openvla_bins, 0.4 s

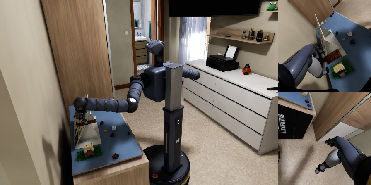R 209 -129 2130, 4 92 40, -94 -9 32, 96, tips 15 -12 123, 21 106 124, 4 106 125, -13 107 122, -28 104 102. L -342 198 1232, 5 91 41, 37 36 -86, 8, tips 17 -31 107, 18 -62 108, 6 -45 63, -10 -43 55, -22 -42 51. Base. Camera 1681, -5 -91 -40

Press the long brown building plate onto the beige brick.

128 128 128 128 128 128 255 128 128 128 128 128 128 128 128 128 128 128 128 128 128 128 123 208 157 128 128 128 0 128 128 128 128 128 128 128 128 128 128 128 128 128 128 128 128 128 128
